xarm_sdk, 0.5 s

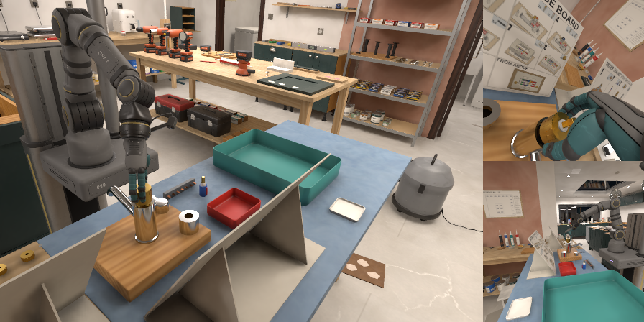R 492 -106 171, -1 1 -100, 69 -72 -1, 47, tips 13 10 105, 20 68 106, 5 69 106. Base. Camera 991 -430 560, -52 72 -47, 79 61 6
arm.set_servo_cartesian([492.0, -105.9, 171.3, -179.5, 0.0, 43.9])
arm.set_gripper_position(491)
arm.move_thumb(13.2, 9.6, 104.6)
arm.move_index(19.8, 68.5, 105.5)
arm.move_middle(5.5, 69.1, 105.6)
base.move(0.0, 0.0, 0.0)

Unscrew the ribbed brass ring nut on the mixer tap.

arm.set_servo_cartesian([493.5, -106.7, 172.4, -180.4, 0.0, -27.3])
arm.set_gripper_position(493)
arm.move_thumb(13.2, 9.0, 104.6)
arm.move_index(19.8, 68.6, 105.5)
arm.move_middle(5.5, 69.3, 105.6)
base.move(0.0, 0.1, 0.0)
